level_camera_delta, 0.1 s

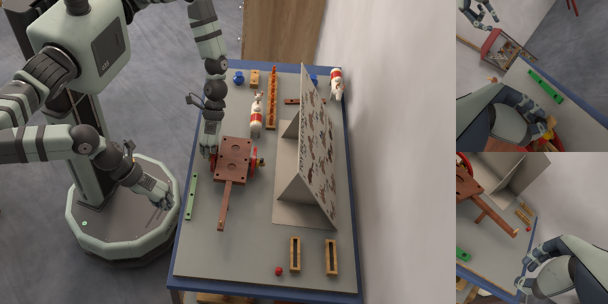R -157 986 615, 8 100 -3, 94 -8 -32, 18, tips 13 24 105, 19 55 106, 5 54 106, -9 33 55. L -49 1084 864, 0 100 1, 16 -1 99, 6, tips 12 -28 104, 20 -45 106, 5 -47 105, -8 -35 51. Base. Camera 1171, 1 78 62, 100 -2 0

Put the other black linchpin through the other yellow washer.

R500500500500500500501t500500500i500500500m499499500r500500500 L500501500500500500497t500499500i500501500m500502499r500500500 B500500500
